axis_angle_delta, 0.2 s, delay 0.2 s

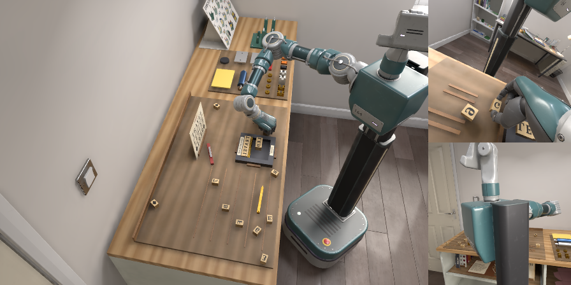R 285 -320 898, -16 -12 -98, -63 78 0, 15, tips 16 25 124, 15 67 126, 6 43 74, -10 40 66, -21 39 59. Base. Camera 1071 436 2030, -36 -55 -75, -83 56 -2

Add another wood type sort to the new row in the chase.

position: 0.1 0.0 0.3; gripper: 0.0; thumb: 0.0 0.4 -0.1; index: 0.1 -0.6 -0.2; middle: 0.0 0.0 -0.3; ring: 0.0 0.0 -0.3; little: 0.0 0.0 -0.3
base: 0.0 0.0 0.0
